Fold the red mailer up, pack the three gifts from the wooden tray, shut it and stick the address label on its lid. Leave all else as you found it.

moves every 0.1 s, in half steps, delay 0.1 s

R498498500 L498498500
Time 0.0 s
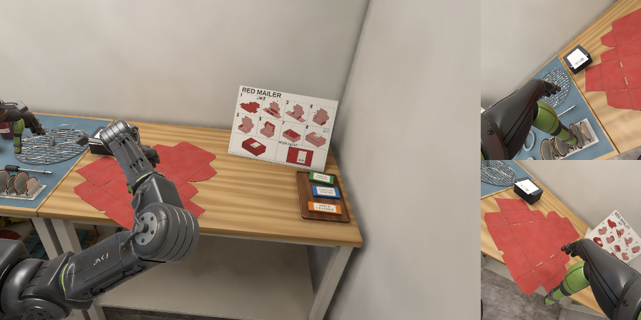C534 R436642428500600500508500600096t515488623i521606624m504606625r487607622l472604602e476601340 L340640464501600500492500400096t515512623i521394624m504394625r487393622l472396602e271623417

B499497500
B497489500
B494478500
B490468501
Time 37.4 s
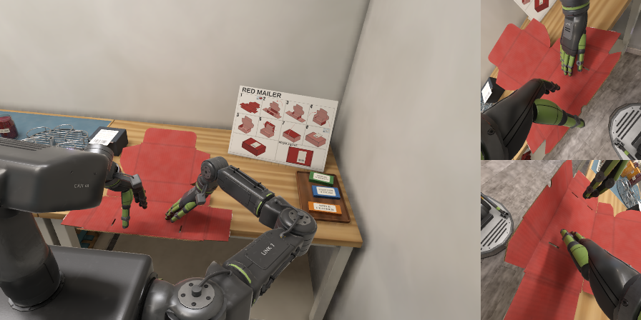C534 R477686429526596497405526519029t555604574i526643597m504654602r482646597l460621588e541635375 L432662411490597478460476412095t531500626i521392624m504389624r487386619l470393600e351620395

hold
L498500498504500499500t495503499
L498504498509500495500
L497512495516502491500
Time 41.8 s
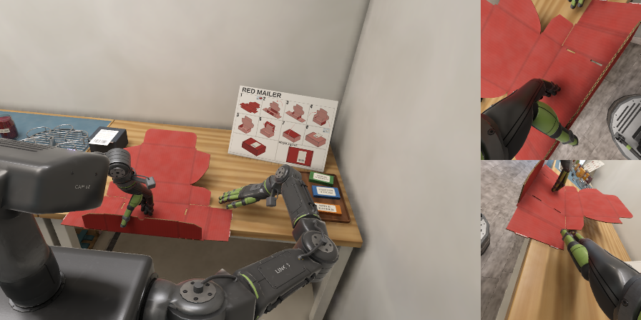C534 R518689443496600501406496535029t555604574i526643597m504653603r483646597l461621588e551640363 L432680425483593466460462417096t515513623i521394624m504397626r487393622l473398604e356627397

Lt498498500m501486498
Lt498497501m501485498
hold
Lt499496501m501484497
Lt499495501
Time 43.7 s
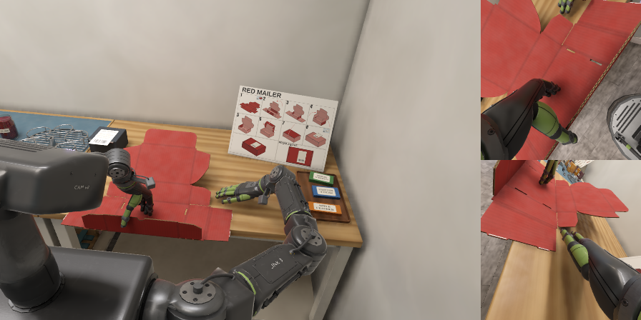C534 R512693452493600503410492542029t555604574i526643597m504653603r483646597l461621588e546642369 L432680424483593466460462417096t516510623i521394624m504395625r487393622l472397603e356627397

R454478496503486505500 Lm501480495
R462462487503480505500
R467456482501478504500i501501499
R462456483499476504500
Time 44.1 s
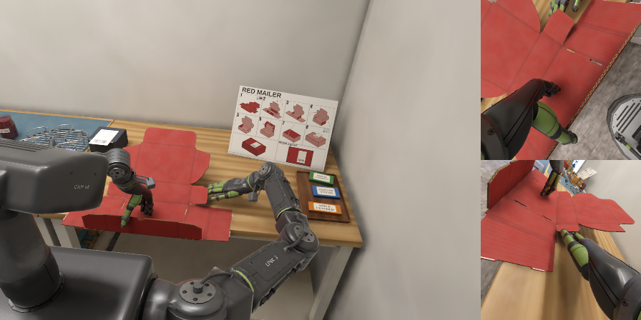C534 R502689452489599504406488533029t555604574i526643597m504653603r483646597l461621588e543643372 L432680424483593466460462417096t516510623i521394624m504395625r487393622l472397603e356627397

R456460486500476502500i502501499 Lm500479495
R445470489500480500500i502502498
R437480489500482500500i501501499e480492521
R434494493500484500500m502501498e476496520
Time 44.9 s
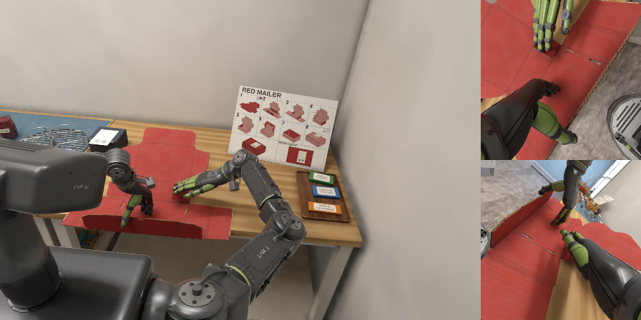C534 R479682447487599501401487508029t555604574i527643597m505654601r483646597l461621588e535640379 L432679424484593466460462417096t516509623i521394624m504393625r487393622l472397603e356627397

R487512504i500500501m500502498r499500500
Rr500499500
R500502502 Lt498498500m502481495
Rm500501498r500500499
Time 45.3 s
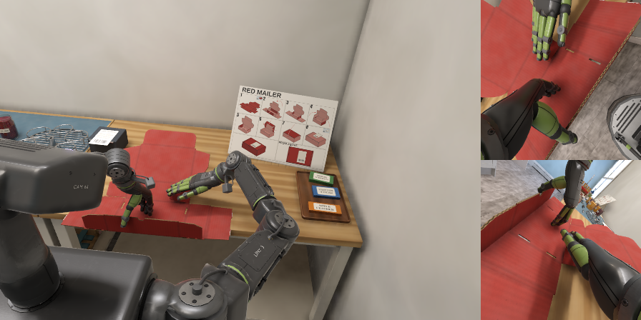C534 R475684448487599501401487507029t555604574i527643597m505654602r482645598l461621588e532642380 L432679424483593466460462417096t516510623i521394624m504393625r487393622l472397603e356627397

Rr499502497
Ri500500499m499500500r499502496 Lm502481496
Rm500499501r499502495
Rr499503495 Lm501481496
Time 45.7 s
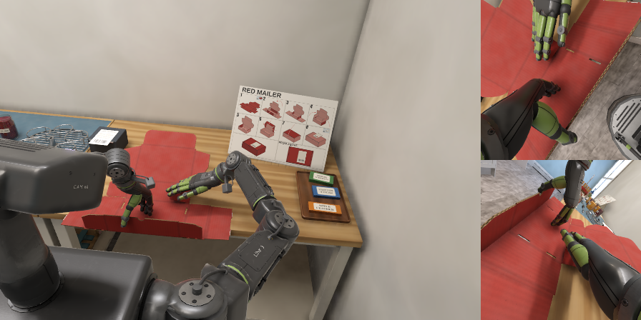C534 R475684448486599501401486507030t555604574i527643597m505655600r483643601l461621588e532642380 L432680424483593466460462416096t515509623i521394624m504393625r487393622l472397603e356627397

R502502502m500499501r500502495
Rr500502496
hold
Ri500500501
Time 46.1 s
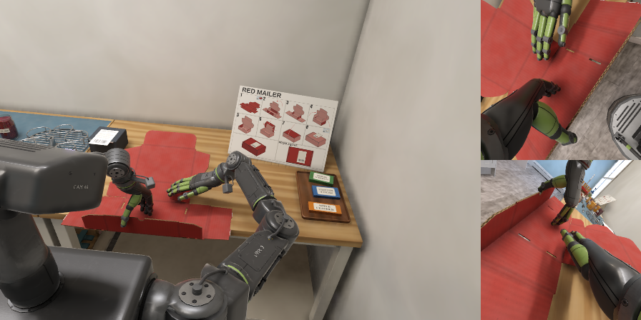C534 R475685448487599501401487507029t555604574i527643596m505654602r483646595l461621588e532642380 L432679424484593466460462416096t515509623i521394624m504393625r487393622l472397603e356627397

Rr499500500
Rr499500501 Lt499499500
Rr499499502 Lm501482495
hold
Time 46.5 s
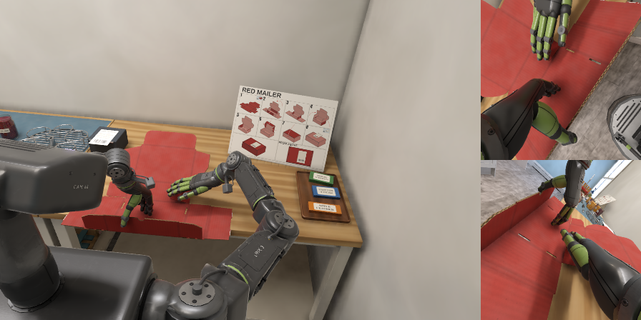C534 R475685448487599501401487507029t555604574i527643597m504654602r482646594l461621588e532642380 L432679424484593466460462416096t515509623i521394624m504393625r487393622l472397603e356627397

R502500502i500500499r500499502
R512494500 Lm501482496
R525484496500502500500r500499502
R545478485500504500500r499500500
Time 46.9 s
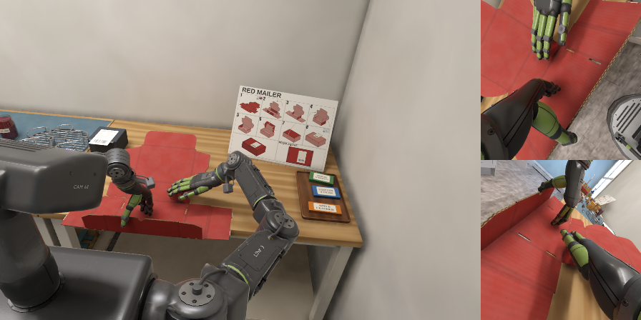C534 R476684448487599501401486507029t555604574i527643597m504654602r482646596l461621588e533642380 L432680424484593466460462417096t515509622i521394624m504393625r487393622l472397603e356627397

R561478474498506500500r500500501
R568492459498508498500r500499501l500499500
R567508442499510496500i500500501r501499501
R568522434499510496500l499502497e569500427
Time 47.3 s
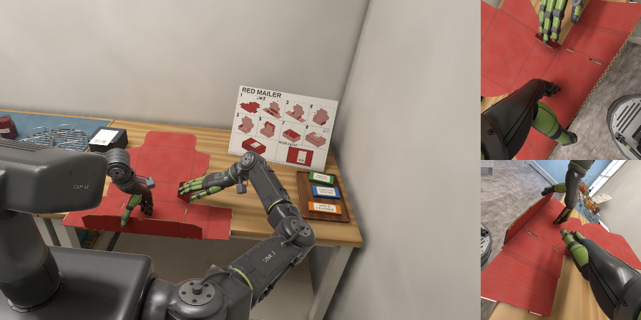C534 R488680443487599502402487511030t555604574i527643596m505656599r482645597l461621588e543641372 L432680424484593466460462417096t515509622i521394624m504393625r487393622l472397603e356627397

R570528433497510493500l499504495e564494424
R572528435497510493500m499496505e555492426
R574524437497510493500m500499501
R564518434497510493500
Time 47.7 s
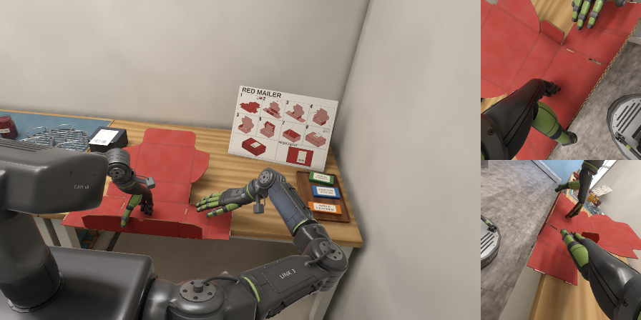C534 R503685428491600502402491519029t555604574i527643597m504654602r483645597l461620589e557640356 L432679424483593466460462416096t515509622i521394624m504393625r487393622l472397603e356627397

R547514427497510493500i500500499
R523508415499510496500
R502504405498510500500 Lm501483496
R487504407498510502500 Lt499499500
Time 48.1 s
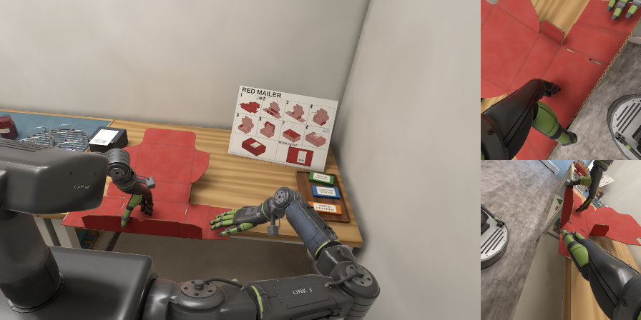C534 R514689412495600502404495527029t555604574i527643597m504653602r483645597l461620588e566636338 L432679424483593466460462416096t515509622i521394624m504393625r487393622l472397603e356627397

R476504415500510502500 Lm502483497
R457504442500506502500
R441504476501502504500
R446506517501496506500
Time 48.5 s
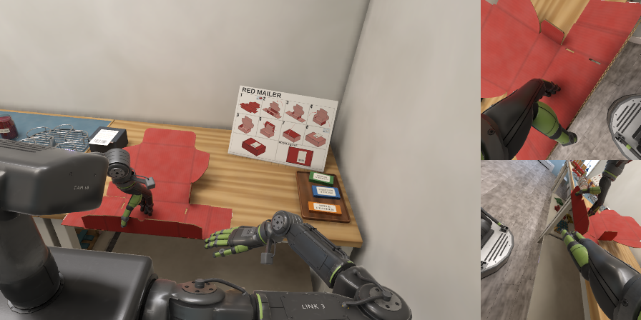C534 R509690394494600502406494533029t555604574i527643596m504653602r483645597l461620588e570629323 L432679424483593466460462416096t515509622i521394624m504392625r487393622l472397603e356627397

R465506551501492506500 Lm502485496
R483506574501490506500e483534566
R494506584501490506500
R495504586501488504500 Lt500499501
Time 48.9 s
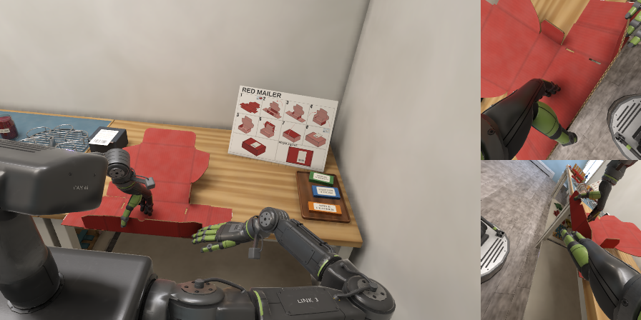C534 R501691402490599503405489529029t555604574i527643596m504653602r484645597l461620588e567635333 L432679424483593466460462416096t515509622i521394624m504393625r487393622l472397603e356627397

R488504583502486502500r498500500 Lm502485497
R472502578500482502500
R457502572500476500500
R445500562500472500500
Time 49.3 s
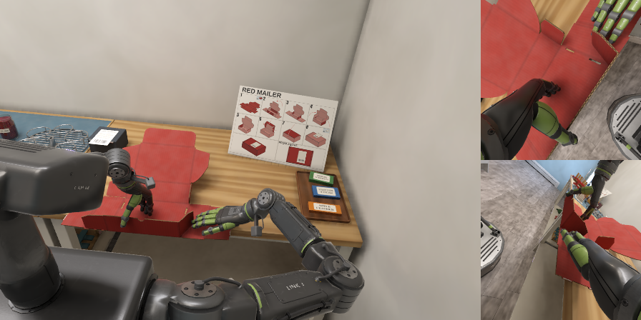C534 R498692419486599502403486517029t555604574i527643596m505653602r482644597l461620588e559643350 L432679424483593466460462416096t516511622i521394624m504393625r487393622l472397603e356627397

R439500546500470498500m498501499
R434500527500468498500e444502566
R433500513502470500500e451500552 Lt499497500
R441500498502474500500
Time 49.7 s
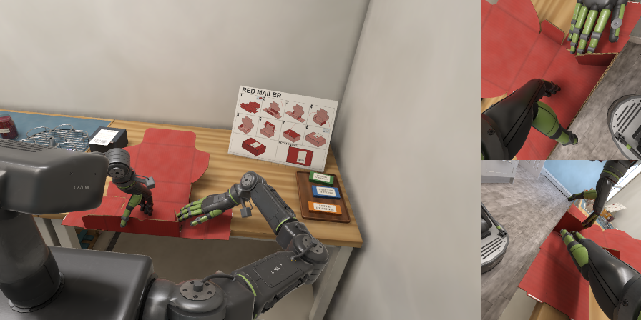C534 R485692429486599499401486495029t555604574i527643596m504653602r482645597l461620588e546646367 L432679424483593466460462417096t516511623i521394624m504393625r487393622l472397603e356627397

R454500486500478500500i500499501m501500500
R472500487500486500500 Lm501485497
R485500493500494500500
R493500495i501500501
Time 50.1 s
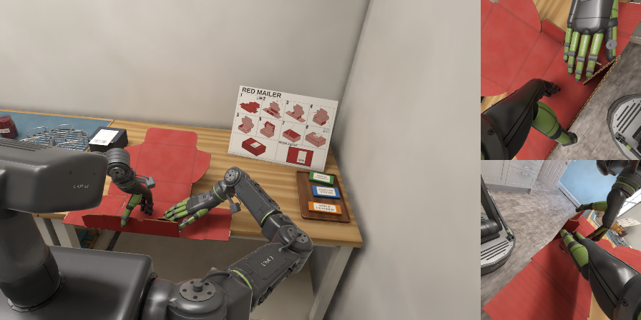C534 R475692428486599497403486479029t556604575i526642597m504654602r482645597l461620588e540646372 L432679425483593466460462416096t515509622i521394624m504392625r487393622l472397603e356626397

Lm501487498
R496500497500500498500i501500501
Ri501502499 Lt499498501m501488498
Rt499501499i502502498
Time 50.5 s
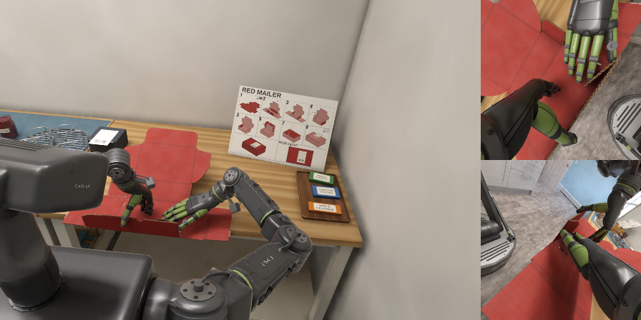C534 R475692427486599496404485477029t556603575i526642599m504654602r482645597l461620588e540646373 L432679424484593466460463416096t515510622i521394624m504392625r487393622l472397603e356626397

Lm502489498
hold
hold
Rt499501498i501501498 Lm502490498
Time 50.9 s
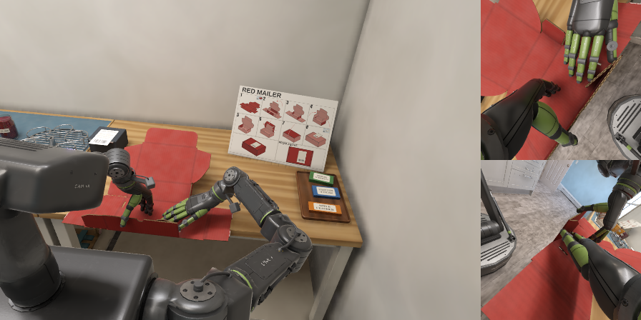C534 R475692427486599496404485477030t556604575i527643597m504654602r482645597l461621588e540646373 L432679424484593466460463416096t515512622i521394624m504392625r487393622l472397603e356626397

hold
Rt498501498i501502498 Lm502490499
Ri501501499 Lm502491499
R494498499
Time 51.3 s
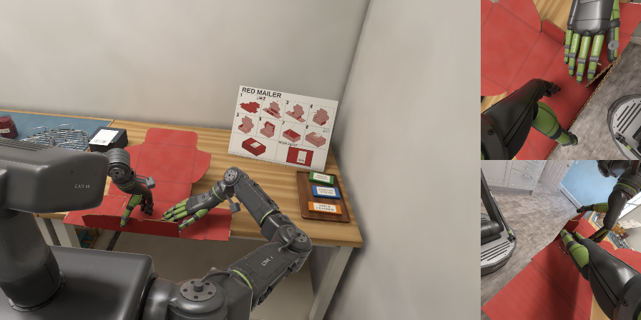C534 R475692427486599496404485477030t556603574i527644596m504654602r482645597l461621588e540646373 L432679425484593466460462416096t515512622i521394624m504392625r487393622l472397603e356626397

Rt497502499i501501498
Ri501500500 Lm502492499
Ri500499501
Lm502492500
Ri500499502
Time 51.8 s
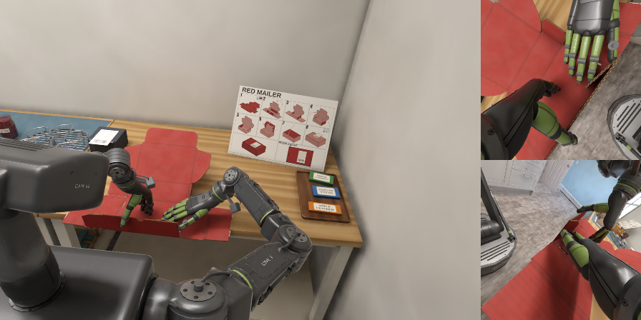C534 R475692427486599496404485477030t556604574i527644596m504654602r482645597l461621588e540646373 L432679425483593466460462416096t515511622i521394624m504392625r487393622l472397603e356626397

Rt497502499i500499501 Lm502493500
Ri500499501
hold
hold
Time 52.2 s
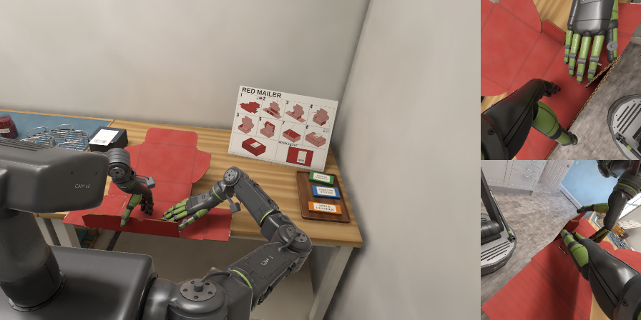C534 R475692427486599496404485477029t555604575i527643597m504654602r482645597l460621588e540646373 L432679425484593466460463416096t515511622i521394624m504393625r487393622l472397603e356626397

Rt498502498
Lm501493499
Rt499501498
Lm501494499
Rl500499500 Lt500497501
Rt498502499
Rt497502499l500502497
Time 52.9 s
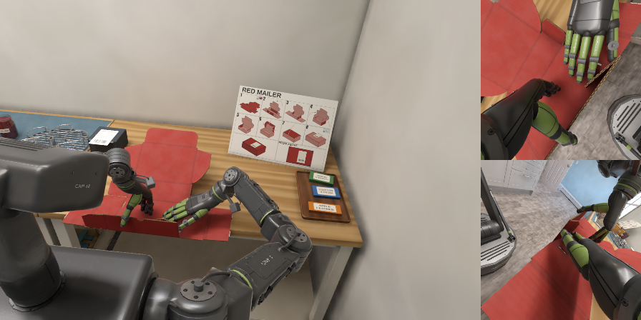C534 R475692427486599496404485477030t556604574i526643597m504654602r482645597l461621588e540646373 L432680425483593466460462417096t515512622i521394624m504393625r487393622l472397603e356626397

Ri501501499l499504495 Lm502494500
hold
Lm502495501
R498498498
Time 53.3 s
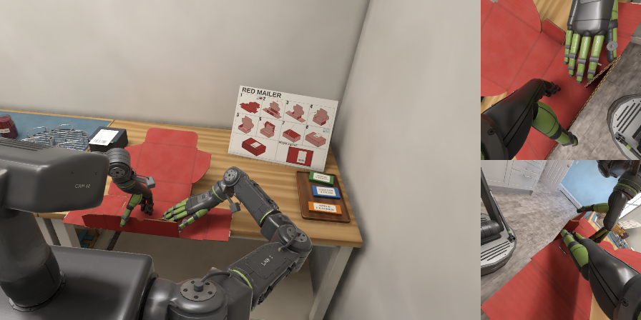C534 R475692427486599496404485477029t555604574i527644597m504654602r482645597l461620589e540646373 L432680425483593466460462417096t515512622i521394624m504393625r487393622l472397603e356626397

R510498502500508498500 Lt501496501
R526498504500516498500i501500500 Lt501495501m501495500
R552496507500526498500t499501499
R571496502500534500500t501499501
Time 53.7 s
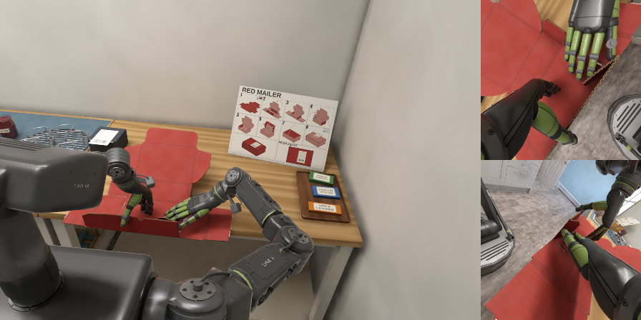C534 R477692428486599497403486482028t554605573i527644596m504654602r482645597l461620588e541646371 L432679425484593466460462417096t515510623i521394624m505393625r487393622l472397603e356626397

R579496487500538500500e561488437 Lt500499500
R578494471500536500500t501499501e568478424 Lt500499500
R574492456500534500500i499500500
R569490443502534502500
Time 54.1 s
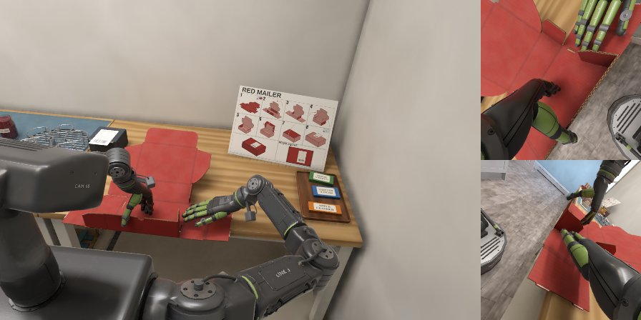C534 R494691426486599501401486508029t555604574i527644596m504654602r482645597l460620588e554643358 L432680425484593466460462417096t516509623i521394624m504394625r487393622l472397603e356627397

R564490432502532502500
R562490423500532502500
R558490423500530502500 Lm501495500
R554494422502530502500
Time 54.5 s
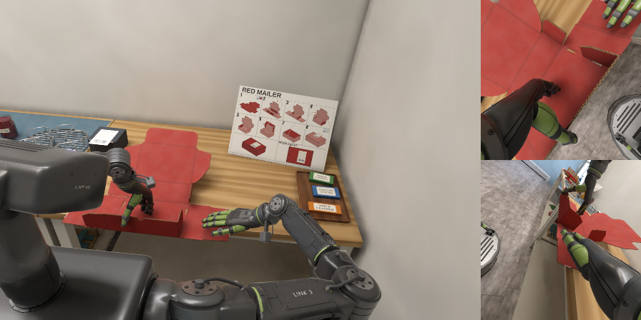C534 R508689412485599505407484533029t555604574i527644597m504654602r482645597l460620588e566636335 L432680425484593466460462416096t516509623i521394624m504393625r487393622l472397603e356627397

R541506424502528502500
R527520423502526502500
R508542426501522504500
R494558438501518504500
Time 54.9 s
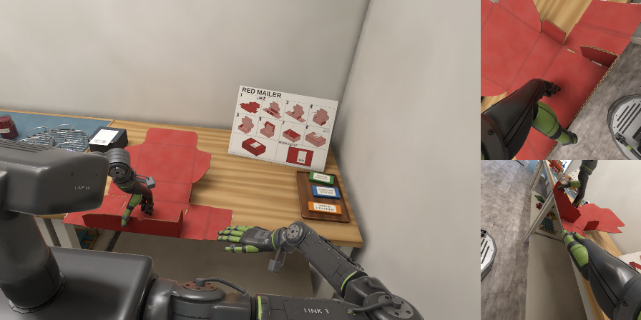C534 R518691395485598510416482551029t555604574i527644597m504654602r482645597l460620588e571623314 L432680425484593466460463416096t516510623i521394624m504393625r487393622l472397603e356627397

R483564467500516502500
R478560500500514500500 Lm501497501
R476542536500508500500
R476518557500504500500
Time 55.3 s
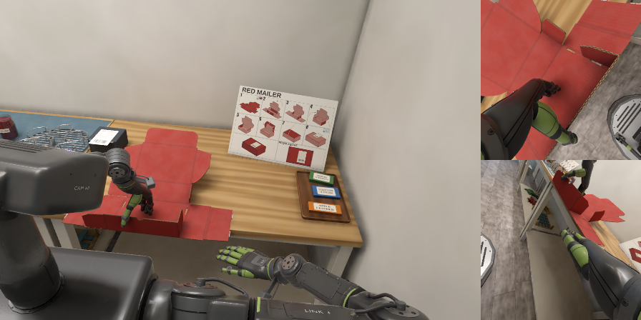C534 R515704387484598513424479562029t555604574i527644597m504654602r482644597l460620588e570621311 L432680425484593466460463416096t516510623i521394624m504392625r487393622l472397603e356627397

R478486557500500500500 Lt499498500
R481460550500494500500
R485440540502488500500r500499501
R482432535500482500500r501500500
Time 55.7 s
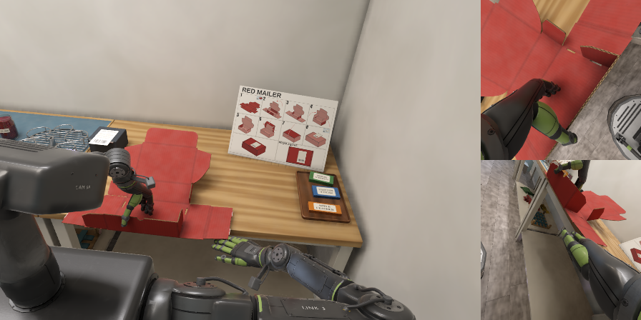C534 R510702398484598512424480562029t555604574i527644597m504654602r482644598l460620588e570629319 L432680425484593466460463416096t515509622i521394624m504393625r487393622l472397603e356627397

R471434538500480500500r500501500
R460444544500478500500e491520553
R452458547500480502500e487524563 Lm502497500
R444470543500482502500r500500499e483526566
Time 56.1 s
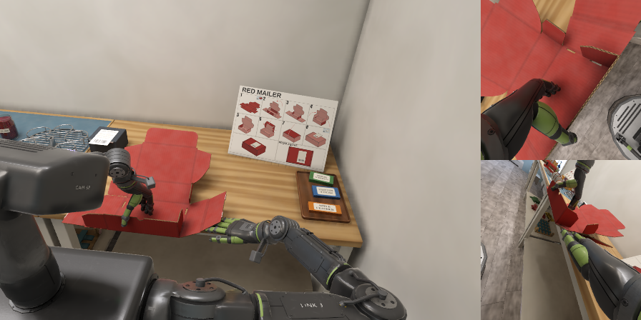C534 R505689406482598510416480550029t555604574i526642598m505654602r482646597l460620588e569632326 L432680425484593467460463416096t515509622i521394624m504393625r487393622l472397603e356627397

R441482535500488500500r500501498
R447490527500492500500i501501498r500500499 Lm502497501
R465496514r500500501
R483500505 Lt500499501
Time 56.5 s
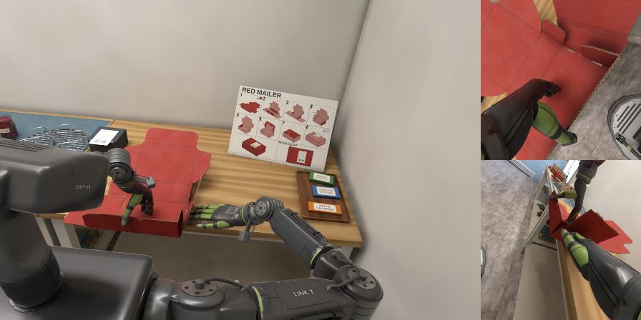C534 R494685414481598508411479541028t555604574i527643597m504652603r482646596l460621588e565637339 L432680425484593466460463416096t515509622i521394624m504394625r487393622l472397603e356627397

Ri500500501m500502498
Ri500500501r500499500
Rm500502498
Rm500502497
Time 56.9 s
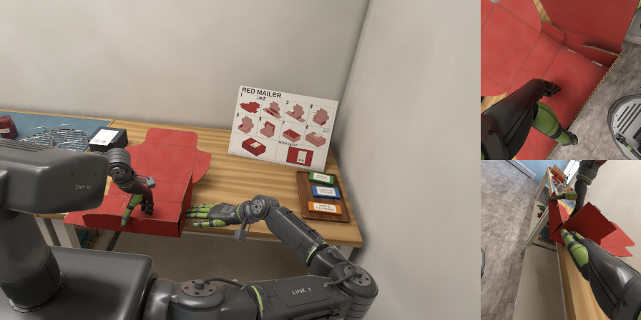C534 R492685414481598508411479541029t555604574i527644597m504653603r482645598l460621588e565638341 L432680425484593466460463416096t515511622i521394624m504394625r487393622l472397603e356627397

hold
hold
hold
hold
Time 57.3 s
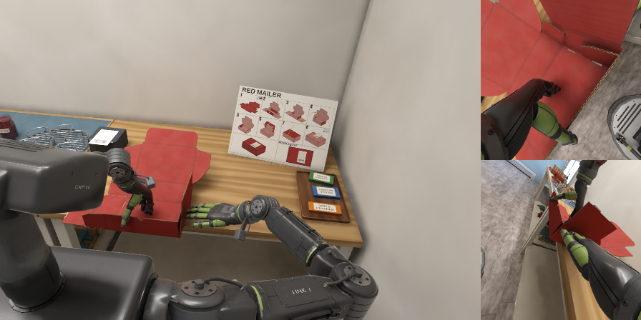C534 R492685414481598508411479541029t555604574i527644597m504653602r482645597l460621588e565638340 L432680425484593466460463416096t515511623i521394624m504394625r487393622l472397603e356627397

hold
hold
R496498501
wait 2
Rm499502497 Lt499497500
hold
Rm499502498
Rm500501499
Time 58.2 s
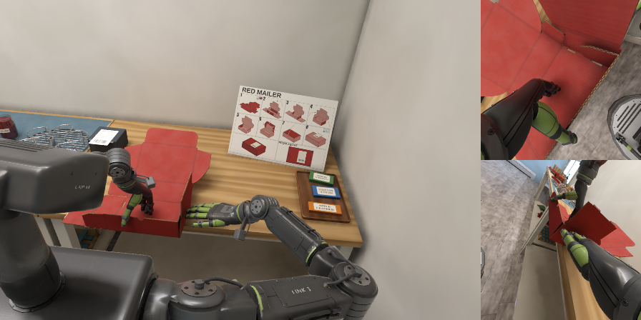C534 R492685415481598508411479541029t555604574i527644597m504653601r482645597l460621588e564638341 L432680425484593466460463416096t515509623i521394624m504394625r487393622l472397603e356627397

R498498500 Lm501496501
R500498500m500502498
R510498502498504498500m501502499
R521496506499508496500
R536494512497514493500m501501499 Lt500499500
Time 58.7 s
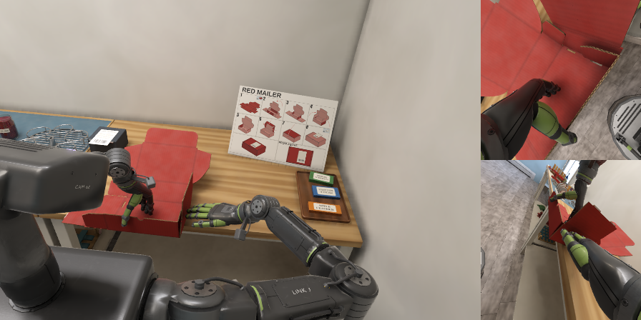C534 R493685415481598508411480542029t555604574i527644597m504654601r482645597l460621588e565638340 L432680425484593466460463416096t515509622i521394624m504394626r487393622l472397603e356627397

R550494519493520493500m500500499
R547492524490522498500m499500500
R535490530487522506500
R520488536484522511500m500499501 Lm501496500
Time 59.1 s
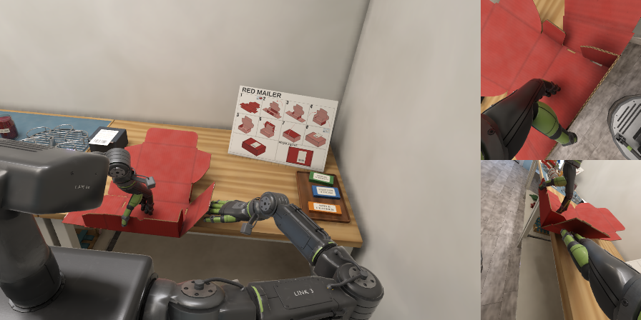C534 R502684418485599506417485554029t555604574i527643597m504654601r482645597l460621588e566636338 L432679425484593467460463416096t516509622i521394624m504394626r487393622l472397603e356627397

R509488540483524515500
R505488541481524517500
R505488541481524517500
R505488541483522515500l500499500
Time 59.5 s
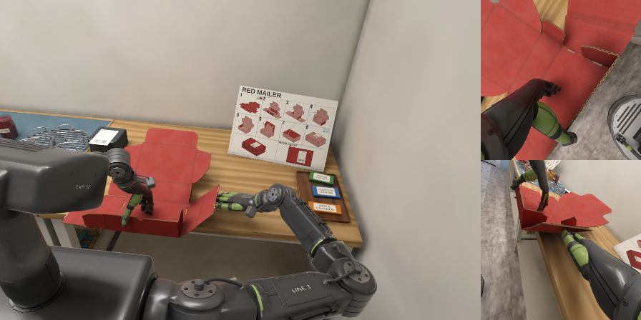C534 R505681426475597496430485570029t555604574i527643597m504653602r482645597l460621588e564637343 L432680425484593467460463416096t516509622i521394624m504394625r487393622l472397603e356627397

R505490541483522515500 Lm502495500
R505488539483524517500l500502497
R505490539481524517500e487496526
R505490539481522517500
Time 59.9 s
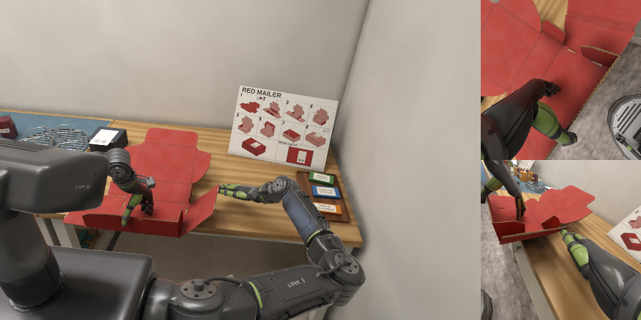C534 R506679435462592488445487583029t555604574i527643597m504653602r482645597l461619591e561639349 L432680425484593466460463416096t516509622i521394624m504394625r487393622l472397603e356627397

R505488539483522517500
R506490538483522515500l499503496
R506490536484522513500
R504492527488518512500
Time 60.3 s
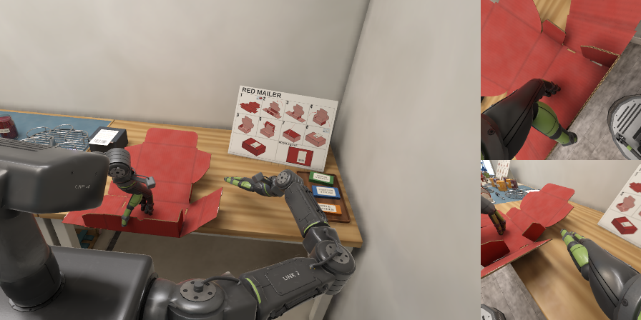C534 R507677443448584483461494592029t555604574i527643597m504653602r482645597l461620589e557639356 L432680425484593466460463416096t516509622i521394624m504394625r487393622l472397603e356627397

R501494518492512509500
R500496510495506503500 Lm501495500
hold
hold
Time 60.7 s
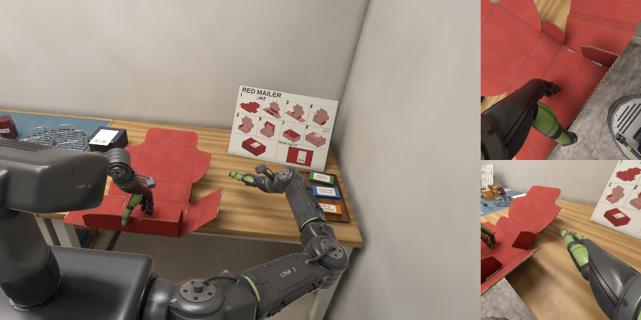C534 R508675448441579483470499595029t555604574i527643597m504653602r482645597l461621588e555639359 L432680425484593466460463416096t516509622i521394624m504394625r487393622l472397603e356627397

hold
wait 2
R498498498
R496498497
hold
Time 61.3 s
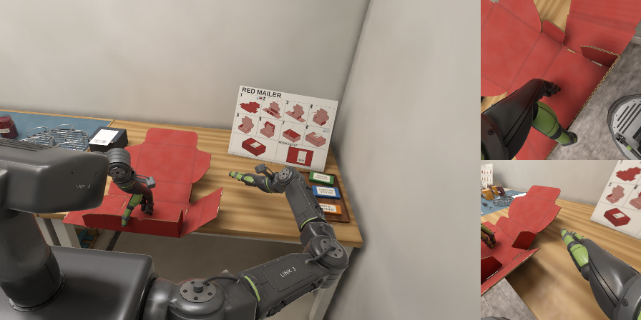C534 R508675448441579483470499595029t555604574i527643597m504653602r482645597l461621588e555639359 L432680425484593466460463416096t516509622i521394624m504394625r487393622l472397603e356627397

Lm501495501
Lt499499501
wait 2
Rt501499500i500499500
Rt514488507i498494507m500496504r500499501
Rt523462524i497484516m500485513r502493508l500502498
Rt510432541i495475521m500473518r503480517l504496505
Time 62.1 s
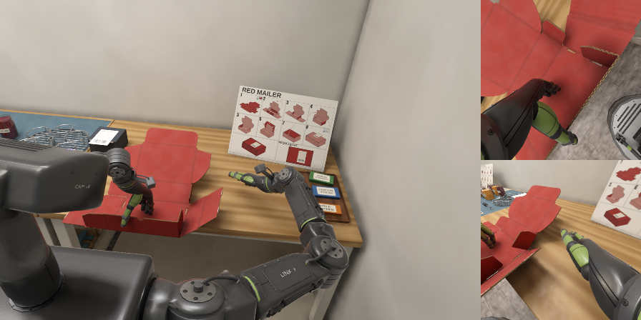C534 R507675447441579483470499595030t558602576i527642599m504652603r482644597l461621588e555639358 L432680425484593466460463416096t515511622i521394624m504394626r487393622l472397603e356627397

Rt472412544i496474518m500463517r504472519l508489511 Lm501494500
Rt445420528m500473510r504472516l510485513
R498498500t452448510i499487506m500483505r502482508
Rt470474498m500491502r501490504
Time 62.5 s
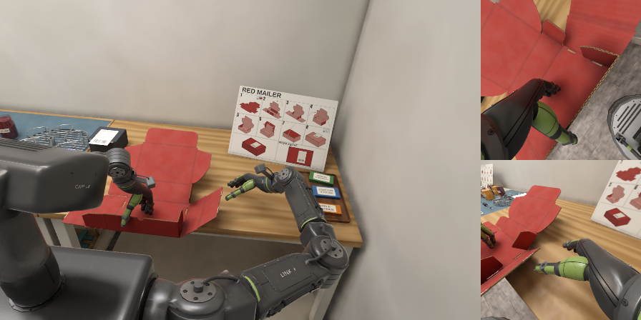C534 R507675447441579483470499595085t547514625i522613621m504615623r486617618l468611597e555639358 L432679425484593466460463416096t515511623i521394624m504394626r487393622l472397603e356627397

Rt487489497l501497502
Rt493496498l501499501
Rl501499501
Rl501500500 Lm502494499
